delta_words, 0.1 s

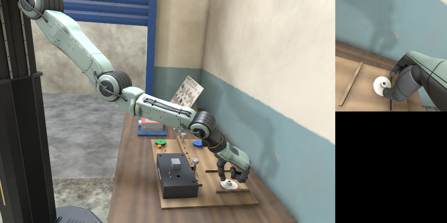R 269 486 712, 6 98 17, 99 -4 -15, 24, tips 20 26 149, 20 86 150, 8 53 89, -13 49 80. Base. Camera 1343, 2 32 95, 100 -7 0

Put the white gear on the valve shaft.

R left 1 down 6 away 5 close 3t500503500i500498500m500500500r500500499 B500500500
